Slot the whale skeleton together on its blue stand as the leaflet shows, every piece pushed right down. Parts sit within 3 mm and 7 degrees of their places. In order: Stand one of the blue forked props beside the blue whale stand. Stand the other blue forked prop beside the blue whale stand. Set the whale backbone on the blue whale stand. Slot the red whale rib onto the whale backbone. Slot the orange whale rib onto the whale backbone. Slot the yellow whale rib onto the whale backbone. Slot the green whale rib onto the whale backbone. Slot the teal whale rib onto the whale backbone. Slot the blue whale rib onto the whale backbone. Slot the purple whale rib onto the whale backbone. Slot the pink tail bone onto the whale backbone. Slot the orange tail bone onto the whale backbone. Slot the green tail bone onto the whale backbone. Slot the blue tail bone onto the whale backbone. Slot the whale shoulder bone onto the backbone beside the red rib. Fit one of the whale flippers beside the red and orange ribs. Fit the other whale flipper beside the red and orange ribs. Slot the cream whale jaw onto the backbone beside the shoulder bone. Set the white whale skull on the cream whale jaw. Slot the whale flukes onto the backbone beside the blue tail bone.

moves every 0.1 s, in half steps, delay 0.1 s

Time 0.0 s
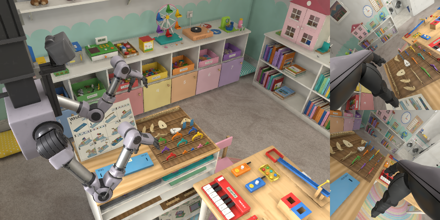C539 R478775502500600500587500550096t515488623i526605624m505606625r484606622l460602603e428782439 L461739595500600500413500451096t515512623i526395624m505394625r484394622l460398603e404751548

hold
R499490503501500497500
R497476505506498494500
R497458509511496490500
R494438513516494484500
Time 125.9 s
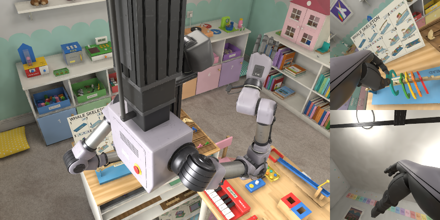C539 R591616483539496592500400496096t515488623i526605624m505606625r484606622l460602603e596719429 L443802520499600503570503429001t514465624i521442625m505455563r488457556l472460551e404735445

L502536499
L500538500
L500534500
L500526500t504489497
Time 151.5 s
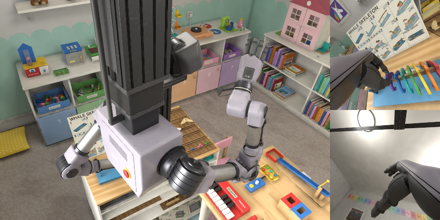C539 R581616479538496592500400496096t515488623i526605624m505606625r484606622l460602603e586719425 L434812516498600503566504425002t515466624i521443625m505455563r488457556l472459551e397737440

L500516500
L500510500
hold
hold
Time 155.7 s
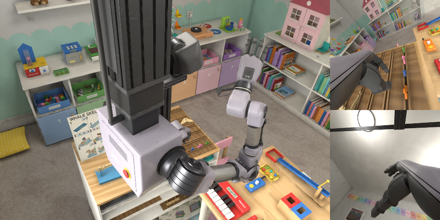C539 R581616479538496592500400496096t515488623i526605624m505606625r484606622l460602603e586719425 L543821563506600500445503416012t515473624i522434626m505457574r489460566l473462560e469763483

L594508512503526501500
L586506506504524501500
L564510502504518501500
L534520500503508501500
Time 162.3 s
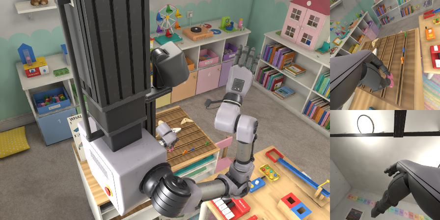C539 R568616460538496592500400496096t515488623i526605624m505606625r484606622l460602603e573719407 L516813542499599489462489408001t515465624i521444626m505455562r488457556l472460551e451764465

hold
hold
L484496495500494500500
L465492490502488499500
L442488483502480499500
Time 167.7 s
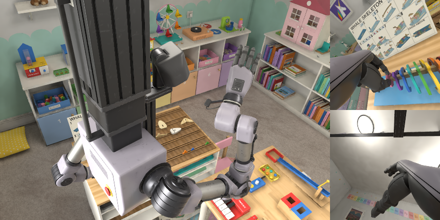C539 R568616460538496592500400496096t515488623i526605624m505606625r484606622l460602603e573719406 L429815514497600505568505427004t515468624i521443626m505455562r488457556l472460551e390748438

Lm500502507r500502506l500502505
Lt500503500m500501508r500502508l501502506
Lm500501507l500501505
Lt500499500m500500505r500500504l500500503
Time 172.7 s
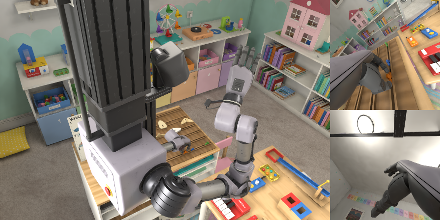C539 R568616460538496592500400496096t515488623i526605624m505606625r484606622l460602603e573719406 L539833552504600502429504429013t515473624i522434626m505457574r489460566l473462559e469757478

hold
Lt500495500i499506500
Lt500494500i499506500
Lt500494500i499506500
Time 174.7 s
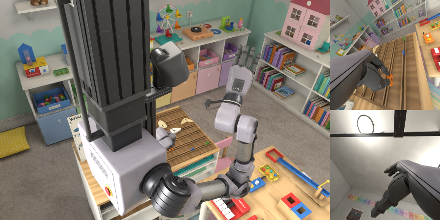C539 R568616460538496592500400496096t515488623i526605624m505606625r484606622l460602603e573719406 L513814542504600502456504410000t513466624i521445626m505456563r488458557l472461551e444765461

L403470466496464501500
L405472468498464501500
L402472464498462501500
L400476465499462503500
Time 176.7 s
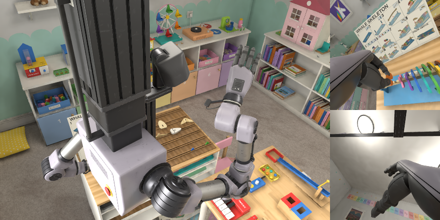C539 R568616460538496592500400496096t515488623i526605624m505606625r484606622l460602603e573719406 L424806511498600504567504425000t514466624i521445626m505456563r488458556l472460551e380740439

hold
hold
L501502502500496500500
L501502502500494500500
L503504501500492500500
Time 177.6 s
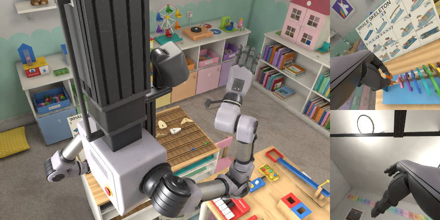C539 R568616460538496592500400496096t515488623i526605624m505606625r484606622l460602603e573719406 L425807511498600503571504430000t514466624i521445626m505456563r488458556l472460551e383742440

L501518502
L500522500
L500522500
L500522500
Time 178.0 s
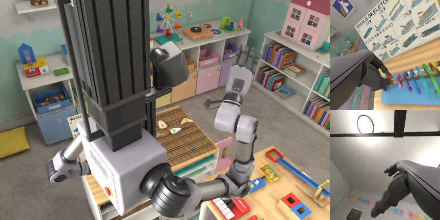C539 R568616460538496592500400496096t515488623i526605624m505606625r484606622l460602603e573719406 L425810511498600502572503431000t514466624i521445626m505456563r488458556l472460551e384744440

L500522500
L500520500
L500518500
L500510500
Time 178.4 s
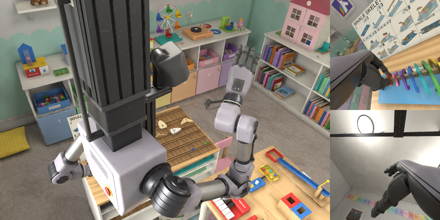C539 R568616460538496592500400496096t515488623i526605624m505606625r484606622l460602603e573719406 L425815511498600502572503431000t514466624i521445626m505456563r488458556l472460551e386745439

hold
hold
Lt505488496m500499500r500499499l500499500
Lt503491498i499509497
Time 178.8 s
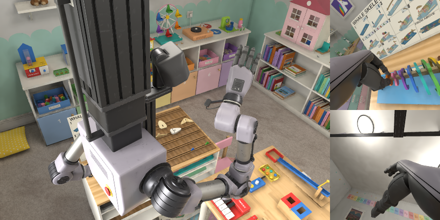C539 R568616460538496592500400496096t515488623i526605624m505606625r484606622l460602603e573719406 L425816511498600503572503431000t514466624i521445626m505456563r488458556l472460551e387746439

Lt501497499i500503499m500500499r500501500
Lt499500500i500500499m500501500r500501501l500501500
Lt500501500i500499500
Lt500501500
Li500499500
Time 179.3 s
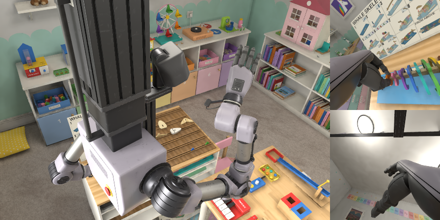C539 R568616460538496592500400496096t515488623i526605624m505606625r484606622l460602603e573719406 L425816511498600502572503431002t514467625i521443626m505456563r488458556l472460551e387746439

Lt500503500i500497500
Lt501507500i501492500m500500503r500501503l500501502
Lt501507500i501491500m500500506r500501505l500501504
Lt501504500i501494500m500500506r500501505l500502505
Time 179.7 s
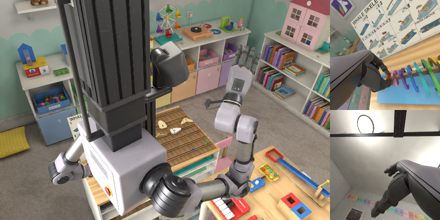C539 R568616460538496592500400496096t515488623i526605624m505606625r484606622l460602603e573719406 L425817511498600502572503431007t514470625i522440626m505456564r488458557l472461552e387746439

Lt501500500m500500506r500501505l500501505
Lt500499500m500500505r500501504l500500504
L500498500m500500504r500501503l500500503
L500486500r500500502
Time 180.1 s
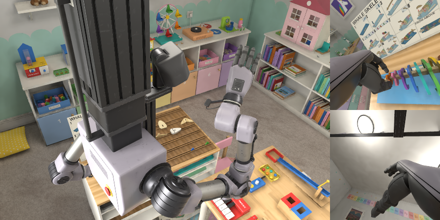C539 R568616460538496592500400496096t515488623i526605624m505606625r484606622l460602603e573719406 L425817511498600502572503431013t515474625i522434626m505456571r489460564l473462558e387746439

L503472501500502500500
L520464510500508500500m500500501r500500501
L540464521499516498500
L565476532499526498500
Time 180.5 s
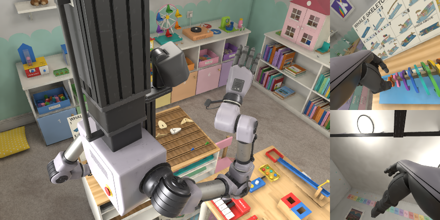C539 R568616460538496592500400496096t515488623i526605624m505606625r484606622l460602603e573719406 L426811512498600503571503429013t515473625i522434626m505456574r489460566l473463559e386745439

L577492538499534498500
L586500539499536498500
L587502541499536498500
L587504541499536498500
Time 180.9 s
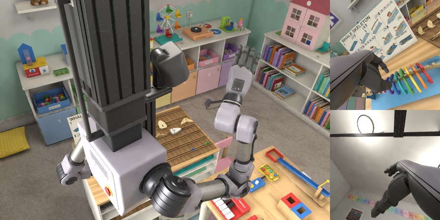C539 R568616460539496592500400496096t515488623i526605624m505606625r484606622l460602603e573719406 L442808520500600502552502415013t515473625i522434626m505456574r489460566l473463559e395752442

L587506541501536497500
L589508541501536497500
L588510539499536498500
L586512539499536498500
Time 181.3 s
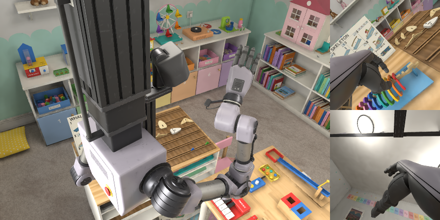C539 R568616460539496592500400496096t515488623i526605624m505606625r484606622l460602603e573719406 L462810529501600502527502404013t515473625i522434626m505456574r489460566l473463559e409760447

L586514537501536497500
L589516536501536497500
L589518536501536497500
L590520538502536499500
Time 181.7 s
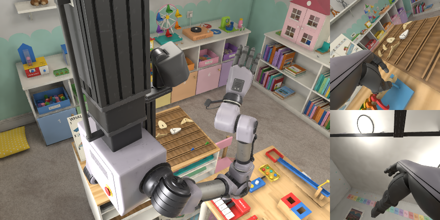C539 R568616460539496592500400496096t515488623i526605624m505606625r484606622l460602603e573719406 L481813537502600501500501400013t515473625i522434626m505456574r489460566l473463559e423764453

L588520537502536499500
L589520536501536497500
L589520536501536497500
L589520534502536499500
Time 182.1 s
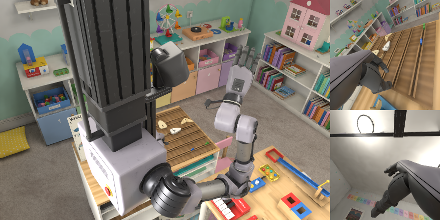C539 R568616460539496592500400496096t515488623i526605624m505606625r484606622l460602603e573719406 L501817545503600502473502404013t515473625i522434626m505456574r489460566l473463559e437765461

L591520534502536499500
L581518530502532499500
L567516527502526499500
L548514518502520499500
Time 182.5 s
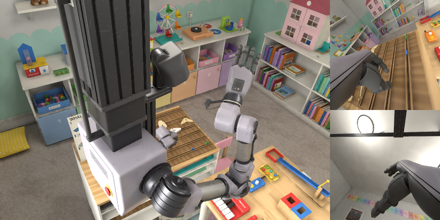C539 R568616460539496592500400496096t515488623i526605624m505606625r484606622l460602603e573719406 L520821553503600502449503414013t515473625i522434626m505456574r489460566l473463559e452763471

L532508513501512497500
L514504506499506498500
hold
hold
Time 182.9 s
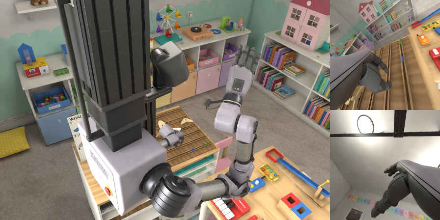C539 R568616460539496592500400496096t515488623i526605624m505606625r484606622l460602603e573719406 L528823556504600503440504420013t515473625i522434626m505456574r489460566l473463559e458761476

hold
hold
B504501498
B515503492
B530505485
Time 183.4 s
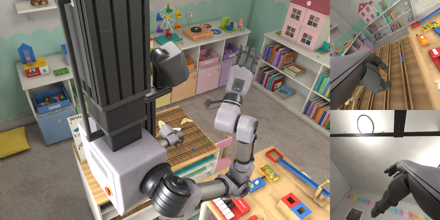C539 R569616460539497592500400496096t515488623i526605624m505606625r484606622l460602603e574719407 L528823556504600502440504420013t515473625i522434626m505456574r489460566l473463559e459761476

B543506478
B552507473
B556508471
B554508472
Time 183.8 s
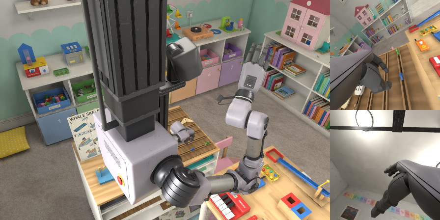C539 R584616466544496590500400496096t515488623i526605624m505606625r484606622l460602603e586719412 L550823564504600502435504424013t515473625i522434626m505456574r489460566l473463559e475761489

B547507476
B538506481
B523503488
hold
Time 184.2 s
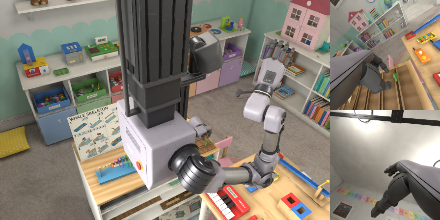C539 R604616473551496586499400496096t515488623i526605624m505606625r484606622l460602603e601719418 L577823573504600502429504429013t515473625i522434626m505456574r489460566l473463559e497761503

hold
hold
hold
hold
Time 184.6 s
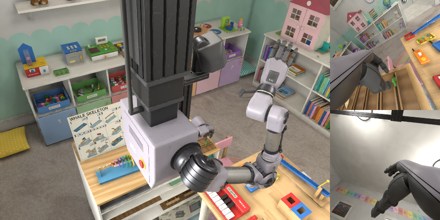C539 R605616472551496586499400496096t515488623i526605624m505606625r484606622l460602603e602719419 L579823573504600502429504430013t515473625i522434626m505456574r489460566l473463559e498761504

hold
hold
L501506502
L499512503
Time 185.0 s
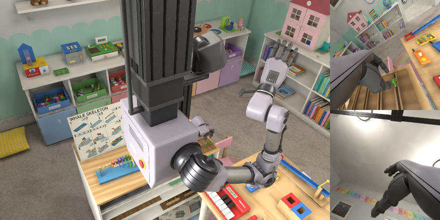C539 R605616472551496586499400496096t515488623i526605624m505606625r484606622l460602603e602719419 L579823573504600502429504430013t515473625i522434626m505456574r489460566l473463559e498761504

L499514503
L501512502
hold
hold
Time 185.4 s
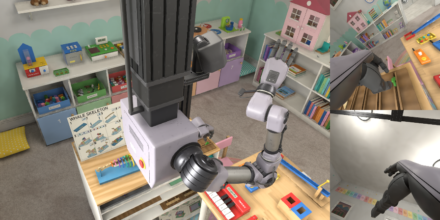C539 R605616473551496586499400496096t515488623i526605624m505606625r484606622l460602603e602719419 L579826573504600502429504430013t515473625i522434626m505456574r489460566l473463559e499760505

hold
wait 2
L497502499
hold
L499500498
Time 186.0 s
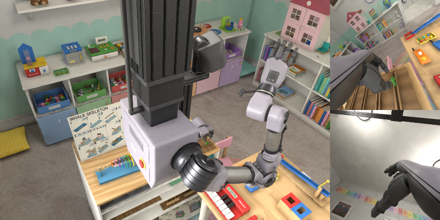C539 R605616473551496586499400496096t515488623i526605624m505606625r484606622l460602603e602719419 L579826573504600502429504430013t515473625i522434626m505456574r489460566l473463559e499760504

hold
hold
L500514500
L499528498500498500500
L499532498
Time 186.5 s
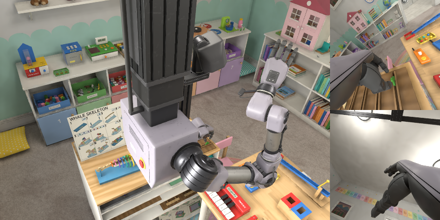C539 R605616473551496586499400496096t515488623i526605624m505606625r484606622l460602603e602719419 L579827573504600502429504430013t515473625i522434626m505456574r489460566l473463559e499760504

L500528500
L501518502
L500506500
hold
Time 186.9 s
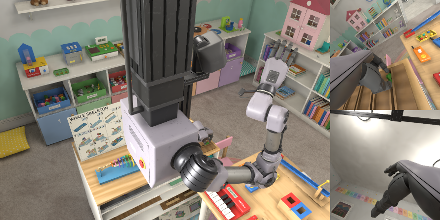C539 R605616473552496586499400496096t515488623i526605624m505606625r484606622l460602603e602719419 L579833573504600502429504429013t515473625i522434626m505456574r489460566l473463559e501760505

hold
Lt500498500i500502500
Lt500494500i499506500
hold
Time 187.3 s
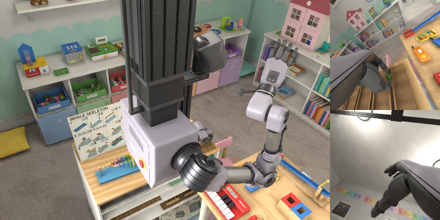C539 R605616473551496586499400496096t515488623i526605624m505606625r484606622l460602603e602719419 L579833573504600502429504429012t515472625i522435626m505456574r489460566l473463559e501760505

Lt500495500i499506500
Lt500495500i499506500
Lt500495500i499506500
Lt500495500i499507500
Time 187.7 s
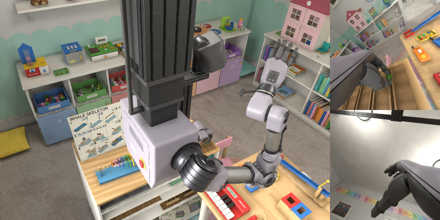C539 R605616473551496586499400496096t515488623i526605624m505606625r484606622l460602603e602719419 L579833573504600502429504429002t515466625i521442626m505456574r489460566l473463559e501760505

Lt501496499i500505498
Lt501492497i499509496m500500497r500500498l500500498
Lt502488495i499512494r500500497
L500498500i499511495m500500497l500500497
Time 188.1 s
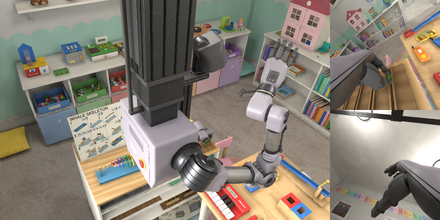C539 R605616473551496586499400496096t515488623i526605624m505606625r484606622l460602603e602719419 L579833573504600502429504429000t514466625i521444626m505456573r489460565l473463558e501760505

L500486500t502487496i499513495m500500497r500500497
L500474500m500500497r500500497l500500498
L496458499500498500500m500500497l500500498
L486448496500494500500t504488497m500500497r500500497l500500498
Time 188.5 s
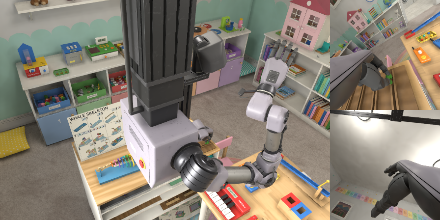C539 R605616473551496586499400496096t515488623i526605624m505606625r484606622l460602603e602719419 L579829573504600502430504429000t513465624i521444626m505456569r489460561l473463556e500760504

L457456484500484500500
L428468471498472501500m500500497r500499497l500499498
L411478464498466501500
L406478463498464501500m500500497r500499498l500499498
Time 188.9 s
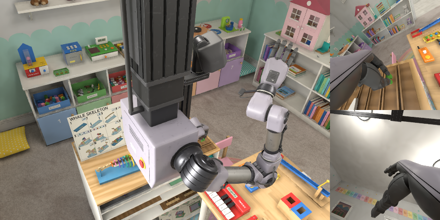C539 R605616473551496586499400496096t515488623i526605624m505606625r484606622l460602603e602719419 L570820570504600502438504421000t514465624i521444626m505456566r489460559l473462554e490764499

L407478465498464501500
L409478464499464503500
L408478462499464503500m500499499r500499499l500499499
L408478462498464501500
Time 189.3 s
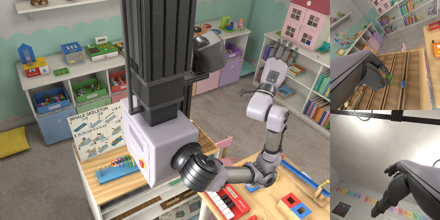C539 R605616473551496586499400496096t515488623i526605624m505606625r484606622l460602603e602719419 L547815561503600502465503406000t514465624i521444626m505456563r488459557l473461552e474765488

L406476463498464501500
L408476462499464503500
L410478462501464502500
L407478461500464500500
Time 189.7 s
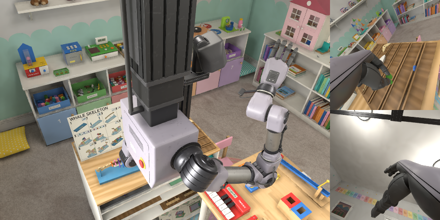C539 R605616473551496586499400496096t515488623i526605624m505606625r484606622l460602603e602719419 L526809553503600502492503400000t514465624i521444626m505455563r488458556l472461551e460763478

L405476459498464501500
L407474461499464503500
L409474460499462503500
L409476458499462503500
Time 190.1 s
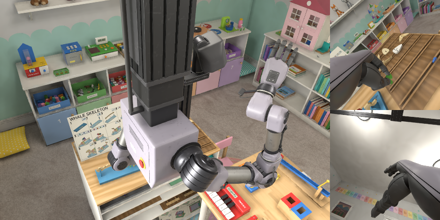C539 R605616473551496586499400496096t515488623i526605624m505606625r484606622l460602603e602719419 L506803544502600503519502402000t514465624i521444626m505455563r488458556l472461551e447758469

L408476456499464503500
L410474456501464502500
L412474455501464502500
L416474454501464502500
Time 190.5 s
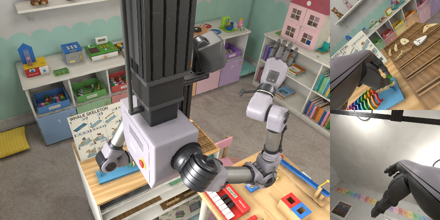C539 R605616473551496586499400496096t515488623i526605624m505606625r484606622l460602603e602719419 L486797535501600503545502411000t514465624i521444626m505455563r488458556l472461551e435750460

L425476457501468504500
L439480461501474504500
L457486470501480502500
L470492480501486502500
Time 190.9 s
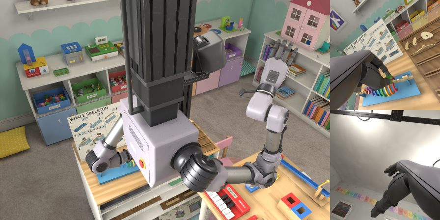C539 R605616473551496586499400496096t515488623i526605624m505606625r484606622l460602603e602719419 L471792526499600504563504423000t514465624i521444626m505455563r488458556l472461551e427741451

L487496492
L497498497
hold
hold
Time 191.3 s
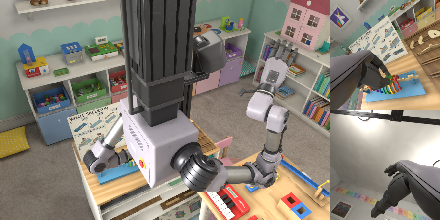C539 R605616473551496586499400496096t515488623i526605624m505606625r484606622l460602603e602719419 L468791524498600504567504426000t514465624i521444626m505455563r488458556l472461551e426738448

Lt505487496r500499500l500499500 B499500500
B492501500
B480504500
B466506501
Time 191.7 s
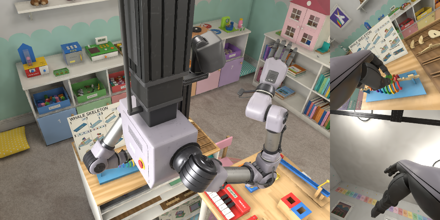C539 R603615472551496586499400496096t515488623i526605624m505606625r484606622l460602603e601719418 L467792523498600504567504426000t515465625i521444626m505455563r488457556l472460551e425738448

B454508501
B446510501
L496500499 B442510501
B441510501
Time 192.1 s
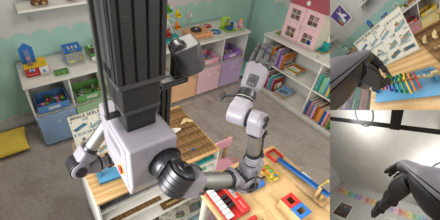C539 R583616465551496586499400496096t515488623i526605624m505606625r484606622l460602603e583719412 L446792516498600504567505426000t516465625i521444626m505455563r488457556l472460551e407738441

Lt502487496 B445510501
B454509501
B463507500
B477504500
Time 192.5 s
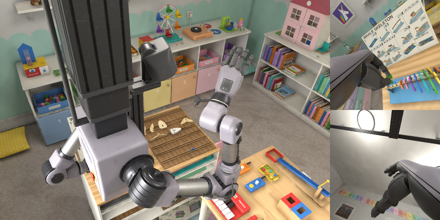C539 R561616458551497586499400496096t515488623i526605624m505606625r484606622l460602603e560719405 L423791508498600504567505426000t515465625i521444626m505455563r488457556l472460551e384738433

B491501500
hold
hold
hold
